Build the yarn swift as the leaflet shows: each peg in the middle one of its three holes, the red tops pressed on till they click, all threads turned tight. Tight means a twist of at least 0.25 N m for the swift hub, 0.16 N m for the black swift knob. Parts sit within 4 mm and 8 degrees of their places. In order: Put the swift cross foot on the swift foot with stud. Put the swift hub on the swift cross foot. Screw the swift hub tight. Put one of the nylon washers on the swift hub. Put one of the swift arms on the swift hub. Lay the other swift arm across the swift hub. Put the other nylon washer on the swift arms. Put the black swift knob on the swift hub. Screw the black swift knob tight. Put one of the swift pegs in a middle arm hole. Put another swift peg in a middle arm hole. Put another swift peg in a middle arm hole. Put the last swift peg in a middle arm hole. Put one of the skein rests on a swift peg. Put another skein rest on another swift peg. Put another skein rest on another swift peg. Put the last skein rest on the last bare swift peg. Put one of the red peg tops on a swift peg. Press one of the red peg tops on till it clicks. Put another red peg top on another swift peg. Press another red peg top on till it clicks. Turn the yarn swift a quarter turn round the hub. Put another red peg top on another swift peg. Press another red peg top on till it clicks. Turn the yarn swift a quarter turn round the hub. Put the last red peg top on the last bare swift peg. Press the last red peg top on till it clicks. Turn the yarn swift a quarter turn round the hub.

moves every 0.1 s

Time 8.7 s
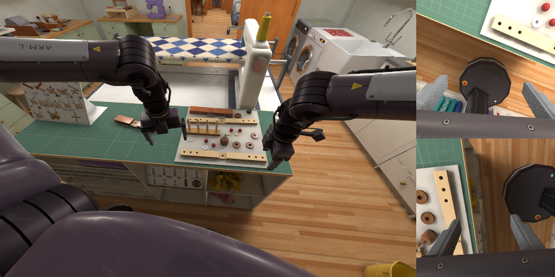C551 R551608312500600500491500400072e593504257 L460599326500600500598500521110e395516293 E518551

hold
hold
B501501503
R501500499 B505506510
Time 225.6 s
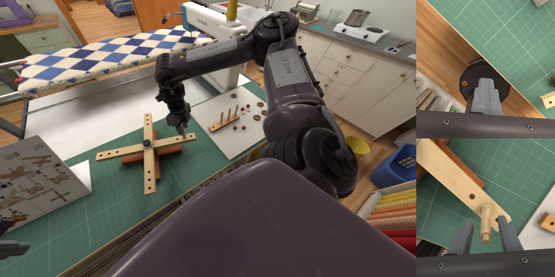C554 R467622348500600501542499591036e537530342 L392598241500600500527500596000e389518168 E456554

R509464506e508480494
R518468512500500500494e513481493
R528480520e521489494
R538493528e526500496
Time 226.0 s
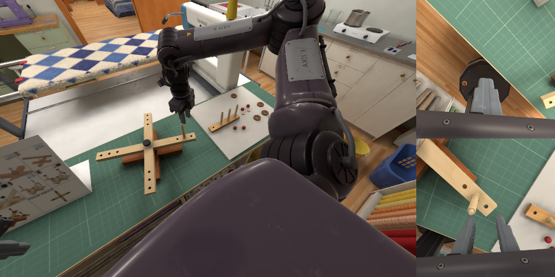C554 R474609354500600501541499591030e545522340 L392598241500600500527500596000e389518168 E456554

R544504533e528508497
R546511534
R546514534
R546515534
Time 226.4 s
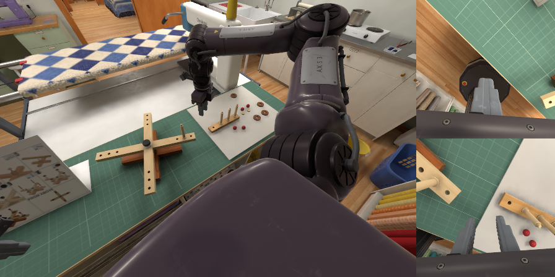C554 R493613369500600500541500591030e559527338 L392598241500600500527500596000e389518168 E456554

R546515533
R544515532e512508497
R537512527e507505498
R529509522e504508500
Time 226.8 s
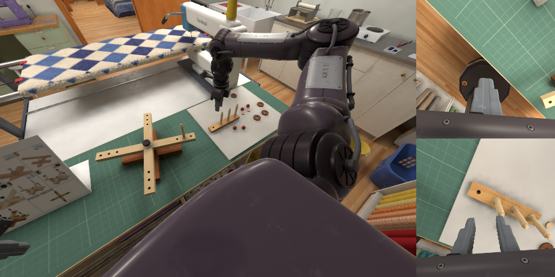C554 R512619383500600500541500591030e566532336 L392598241500600500527500596000e388518167 E456554

R519506514e502508501
R511503506e498504502
R504500502500500500500e498501501
hold
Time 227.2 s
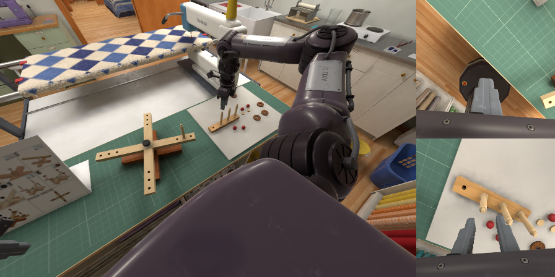C554 R517622388500600500542500591030e567534336 L392598241500600500527500596000e388518168 E456554

R500498498
hold
hold
hold
R500499498
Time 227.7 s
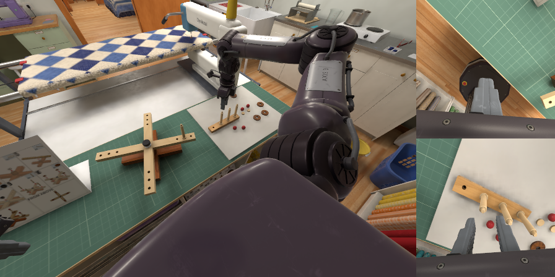C554 R517621388500600500542500591030e567534336 L392598241500600500527500596000e388518168 E456554

R499498497
hold
hold
hold
R500503499
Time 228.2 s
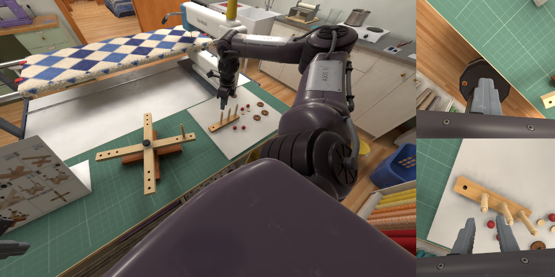C554 R517621388500600500542500591030e567534336 L392598241500600500527500596000e388518168 E456554

R499507499
R497513498500499500500
R496518498
R497522498e495510504
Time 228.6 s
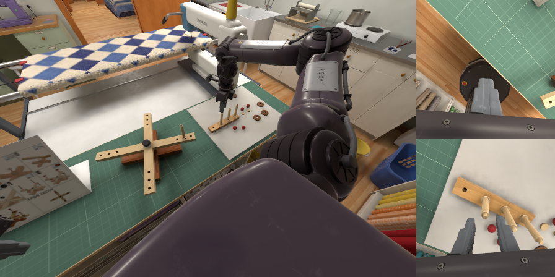C554 R516627387500600500541500591030e565536337 L392598241500600500527500596000e388518168 E456554

R499524498501500500500e495512504
R500526499e494512504
R500526499e494512504
R501523499e493511504
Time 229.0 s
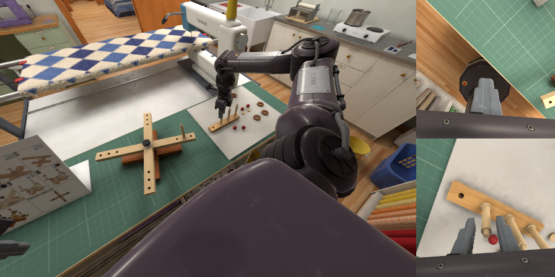C554 R516639387500600500541500591030e564541338 L392598241500600500527500596000e388518168 E456554

R500518498e494509503
R500511498
R500504499
R500500499
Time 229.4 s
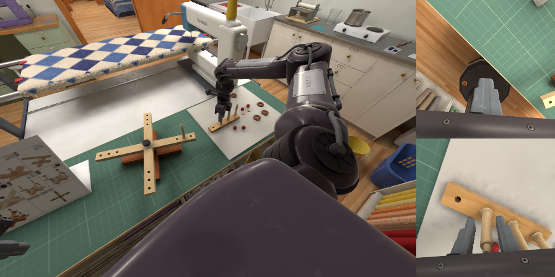C554 R516645387500600500541500591030e563544339 L392598241500600500527500596000e389518167 E456554

hold
R500499499500500500470
R500499499
hold
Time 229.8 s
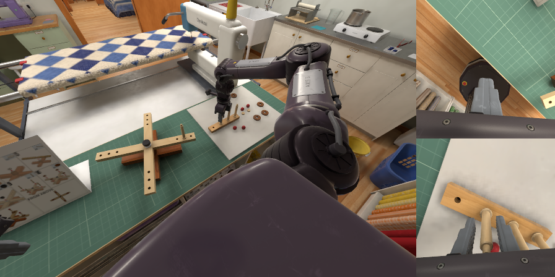C554 R516645387500600500541500591030e563544339 L392598241500600500527500596000e389518168 E456554

hold
hold
hold
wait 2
R500495499
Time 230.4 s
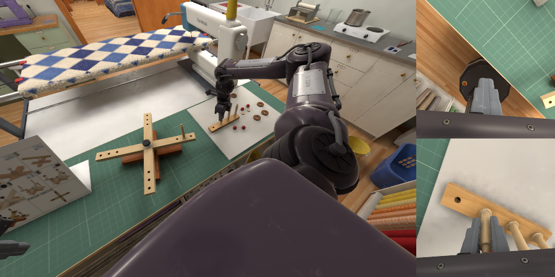C554 R516645387500600500541500591013e563544339 L392598241500600500527500596000e388518168 E456554

R500491498
R501485498
R500480497
R497478490500499500500
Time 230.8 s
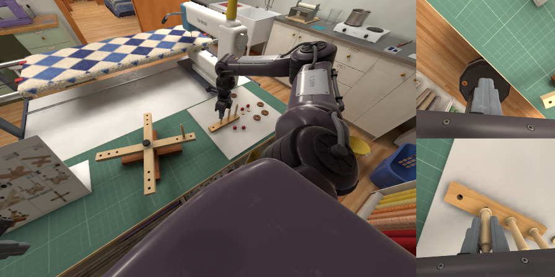C554 R516639387500600500541500591013e565542338 L392598241500600500527500596000e388518167 E456554

R493480481500498500500
R488483469500498500500
R483487459500497499500
R478489452499496499500
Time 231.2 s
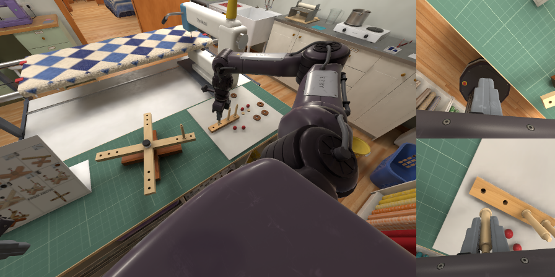C554 R510632375500600501537499593013e570542336 L392598241500600500527500596000e388518168 E456554

R476491448499496500500
R473492449500496500500e494493503
R471492449499496500500
R468491450499496500500
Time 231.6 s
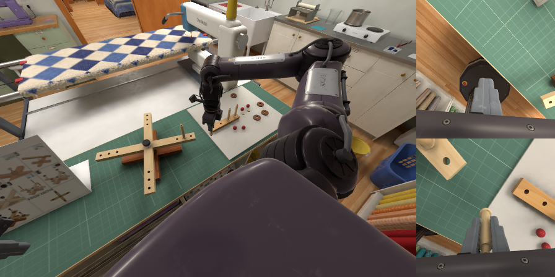C554 R499628353500600501532499595013e567540337 L392598241500600500527500596000e388518168 E456554

R467491451499495500500
R465491453499495501500e465486511
R463492455499496501500e457480510
R462492457500496500500e452480509
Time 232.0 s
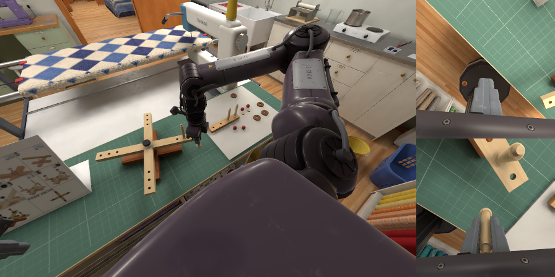C554 R483625332500600500525500597013e553534341 L392598241500600500527500596000e389518168 E456554

R461491458500496500500e446478504
R458491460500496500500e443479500
R457491462500496500500e443485496
R456492464499495501500e444490491
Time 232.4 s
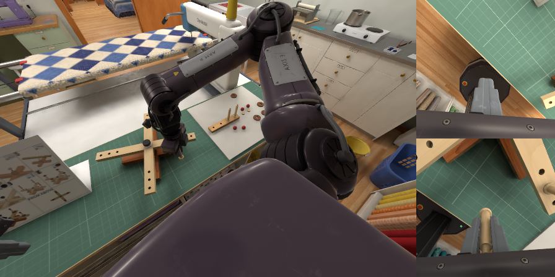C554 R465621315501600501519499598013e528526341 L392598241500600500527500596000e389518168 E456554

R455492466499495501500
R454492468500496500500
R455494471500496500500
R461496476500496501500
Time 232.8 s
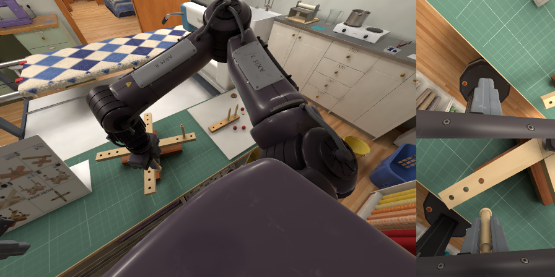C554 R445618301501600500513499599013e505524334 L392598241500600500527500596000e389518168 E456554

R469497482
R481499488499498501500
R491499494e490498493
R497499498
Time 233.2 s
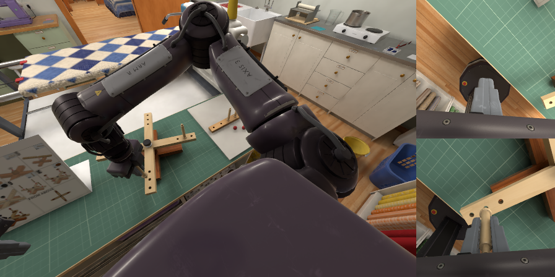C554 R435618295500600500509500600013e496524330 L392598241500600500527500596000e389518168 E456554

R500499500
hold
hold
hold
hold
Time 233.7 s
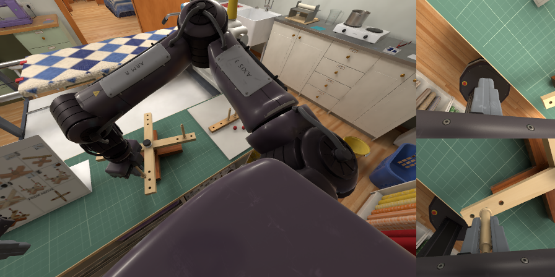C554 R434618295500600500509500600013e496524329 L392598241500600500527500596000e389518168 E456554

R503500501
R504500502
hold
hold
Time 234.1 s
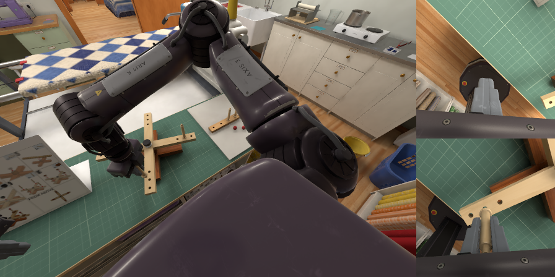C554 R435618296500600500509500600013e496524330 L392598241500600500527500596000e389518168 E456554

hold
R503503499501500500500
R505506498
R505509498
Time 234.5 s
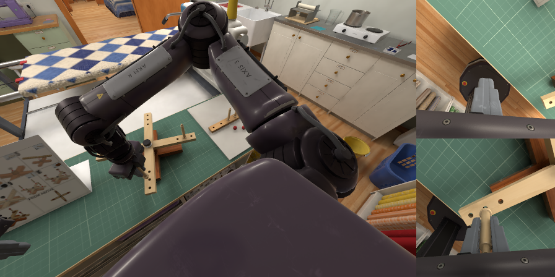C554 R436620295500600501509499600013e496524330 L392598241500600500527500596000e389518168 E456554

R505509499
R504507500
R503504500
hold
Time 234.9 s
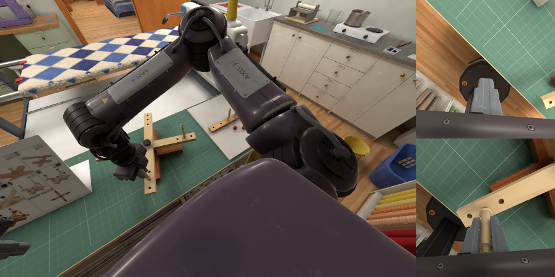C554 R437623295500600500509500600013e496526330 L392598241500600500527500596000e389518168 E456554

hold
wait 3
R501500500
R501501500
R501504499
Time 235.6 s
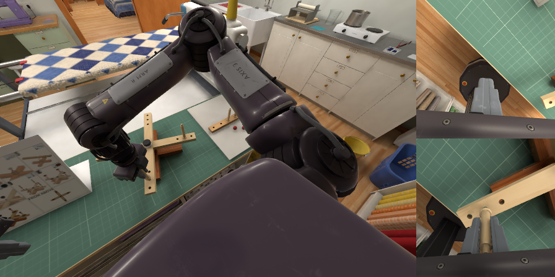C554 R437623295500600500509500600013e496526330 L392598241500600500527500596000e389518168 E456554

R502507499
R502508500
R501508501
R501507500
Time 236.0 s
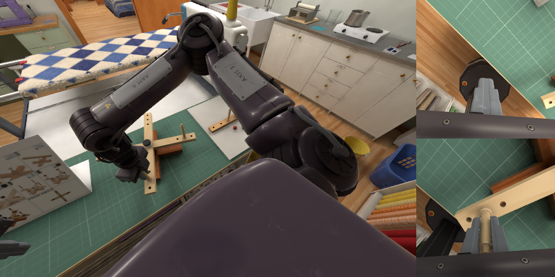C554 R437627295500600500509500600013e495528330 L392598241500600500527500596000e389518168 E456554

R502505500
R502502500500500501500
hold
hold
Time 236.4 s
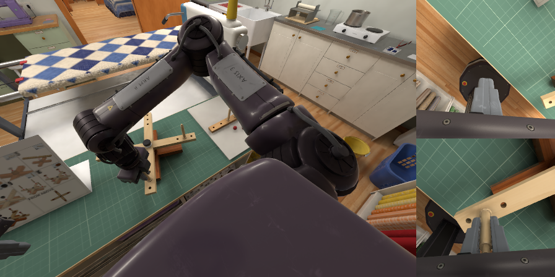C554 R437628295500600500509500600013e495529331 L392598241500600500527500596000e389518168 E456554

hold
R504499501
R509499502
R516499504
R522499507
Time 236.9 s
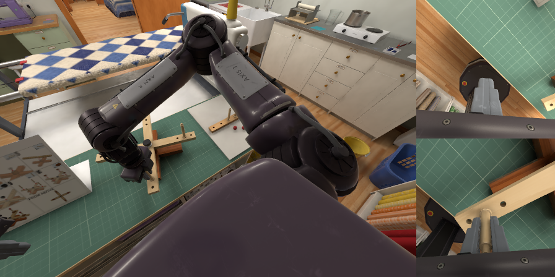C554 R441628296499600500509500600013e500529334 L392598241500600500527500596000e389518168 E456554

R528500512e523495511
R532500516
R534499521
R534499526500500499500
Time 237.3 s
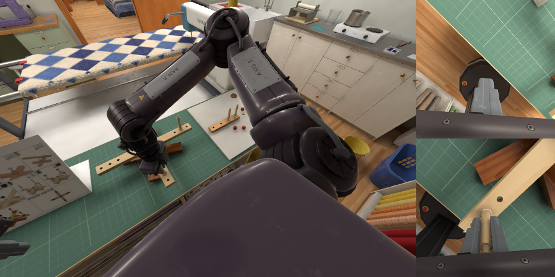C554 R453628303499600500509500600013e511528338 L392598241500600500527500596000e389518168 E456554

R532500530
R530500533
R527500536e535499505
R523500539e532499503
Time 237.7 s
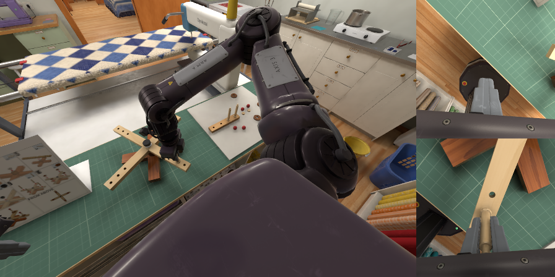C554 R465628318499600501509500600013e528528342 L392598241500600500527500596000e389518168 E456554

R518499540e525501502
R514500541e517501501
R509500540
R505500536
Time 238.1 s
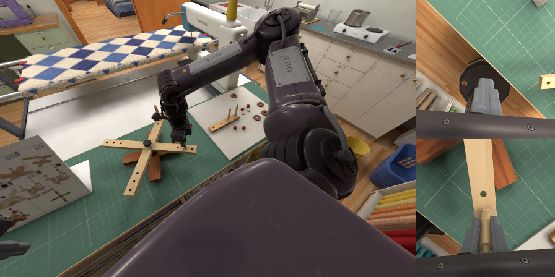C554 R469628335499600500509500600013e538529342 L392598241500600500527500596000e389518168 E456554

R502500531
R501500525
R500499517
R501499510
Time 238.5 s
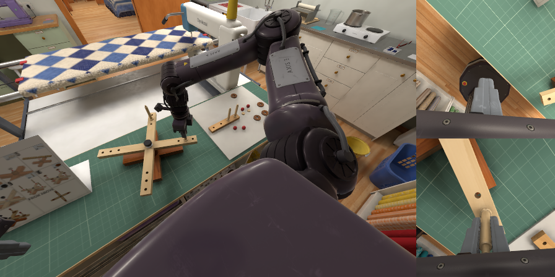C554 R469628346499600500509500600013e538529342 L392598241500600500527500596000e389518168 E456554

R502500505
hold
hold
R502499501500500499523
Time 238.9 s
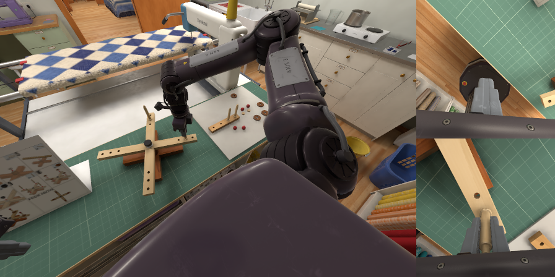C554 R469628347499600500509500600013e538529342 L392598241500600500527500596000e389518168 E456554

hold
hold
hold
hold
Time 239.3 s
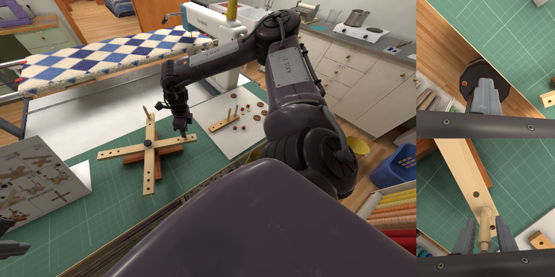C554 R469628348499600500509500600035e538529342 L392598241500600500527500596000e389518168 E456554

hold
hold
hold
hold
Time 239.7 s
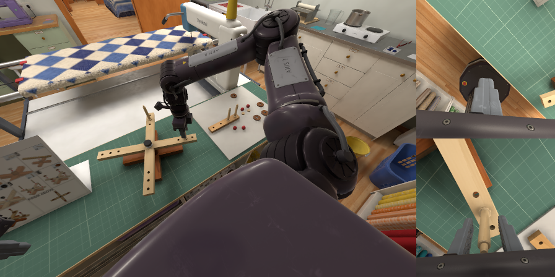C554 R469628348500600500509500600036e537529342 L392598241500600500527500596000e389518168 E456554

hold
R500500498
hold
R500499498
hold
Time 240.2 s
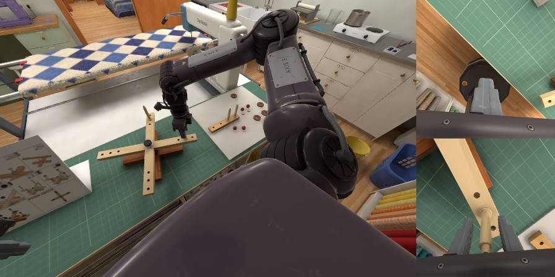C554 R469628347500600500509500600036e537529342 L392598241500600500527500596000e389518168 E456554

hold
R501493499
R501485500
R501474500e502487496
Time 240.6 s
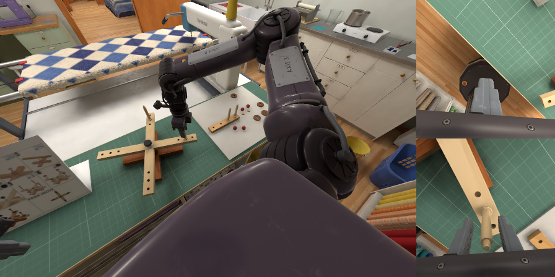C554 R468625347500600500509500600036e538528342 L392598241500600500527500596000e389518168 E456554

R503466501
R509465505
R517470511
R528483521
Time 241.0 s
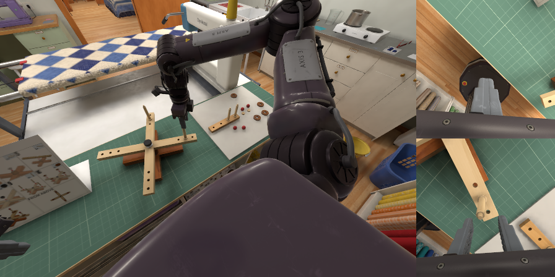C554 R472611350500600500509500600036e544523340 L392598241500600500527500596000e389518168 E456554

R537495529
R544504533e529508496
R546509535e528508495
R546511535
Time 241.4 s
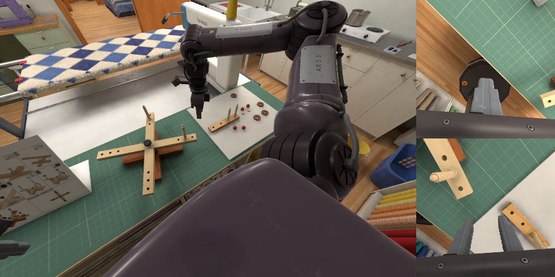C554 R489612364499600499509501600036e557526338 L392598241500600500527500596000e389518168 E456554

R546510535
R546510535
R545510535
R545511534e509506497
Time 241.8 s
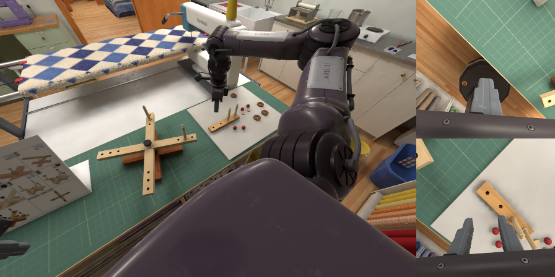C554 R509617380499600499509501600036e566532336 L392598241500600500527500596000e388518168 E456554

R543510532e505506499
R537507528e502509501
R530506522e500506501
R519504514
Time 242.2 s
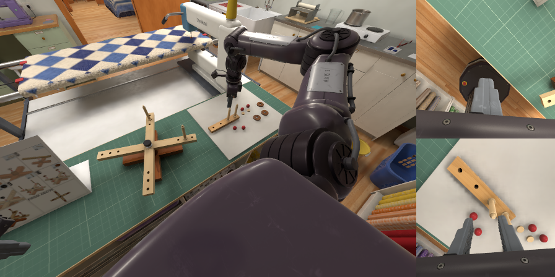C554 R526621393499600499509501600036e569535335 L392598241500600500527500596000e388518167 E456554

R510501507
hold
hold
hold
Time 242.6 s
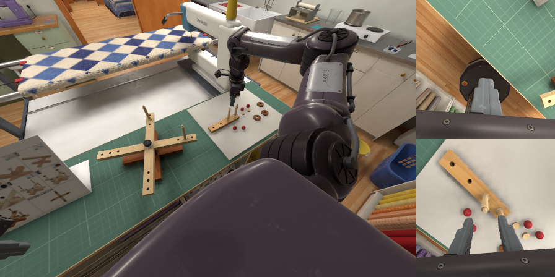C554 R529621395500600500509500600036e568536335 L392598241500600500527500596000e388518168 E456554

R500499499
R500500499
R499504498
R498511498
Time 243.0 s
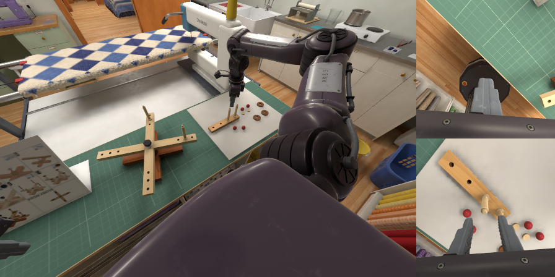C554 R528623395500600500509500600036e568536335 L392598241500600500527500596000e388518168 E456554

R498520498e496508503
R497526498e495512504
R498530498e493513505
R499531498e493514505
